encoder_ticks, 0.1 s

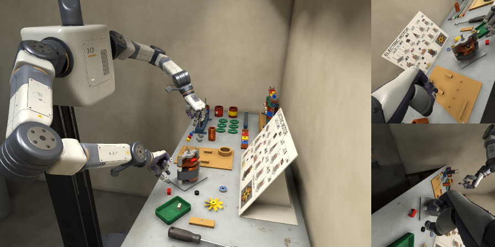R joints 55 52 -105 116 23 -15 -19, 402 -76 81, 56 19 -81, -26 96 4, 20, tips 15 22 125, 15 71 126, 7 44 74, -10 40 66, -22 40 59. L joints 37 72 -63 124 48 -46 29, 441 250 167, -2 1 -100, -87 50 2, 0, tips 21 -44 81, 18 -47 124, 6 -44 75, -10 -40 66, -22 -39 59. Torso joints 905. Base. Camera 668 -846 644, -22 89 -39, 97 24 -1
2673,2641,858,3365,2310,1881,1831,20,15,22,125,15,71,126,7,44,74,-10,40,66,-22,40,59,2474,2872,1330,3460,2594,1527,2374,0,21,-44,81,18,-47,124,6,-44,75,-10,-40,66,-22,-39,59,905,0,0,2048

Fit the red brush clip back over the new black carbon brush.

2647,2620,853,3314,2295,1917,1821,20,15,22,125,15,71,126,7,44,75,-10,40,66,-21,40,58,2474,2872,1330,3461,2594,1527,2375,0,21,-44,81,18,-47,124,6,-44,75,-10,-40,66,-22,-39,60,905,0,0,2048
